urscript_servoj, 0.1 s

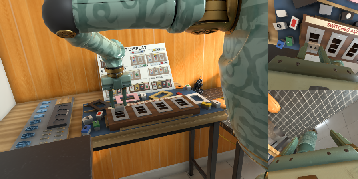R joints 75 47 -81 100 109 -105 85, 465 -242 113, 0 0 -100, 0 -100 0, 110. L joints 80 108 -102 120 102 -77 55, 236 518 99, 0 0 -100, 35 -94 0, 38. Torso joints 400. Base. Camera -437 348 408, 93 14 -34, 12 -99 -8
servoj([1.3046, 0.8279, -1.4224, 1.7538, 1.8986, -1.8251, 1.4892]) # right
rq_move(0) # right
servoj([1.3973, 1.8923, -1.7857, 2.0867, 1.7882, -1.3509, 0.9576]) # left
rq_move(168) # left
set_torso([0.400])
set_base([0.000, 0.000, 0.0000])

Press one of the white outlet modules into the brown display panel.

servoj([1.3972, 1.8922, -1.7853, 2.0875, 1.7881, -1.3506, 0.9583]) # left
rq_move(192) # left
set_base([0.000, 0.000, -0.0004])
